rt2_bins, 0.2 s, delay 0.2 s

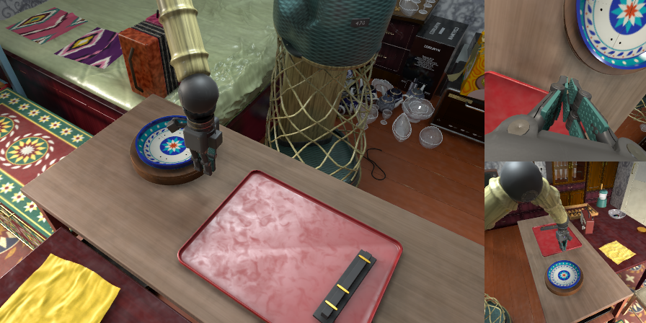R 639 -537 112, 0 -1 -100, -82 58 0, 5. Camera 1304 -523 829, -68 9 -73, 12 99 1

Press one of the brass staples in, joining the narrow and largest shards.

0 103 101 128 128 128 133 255
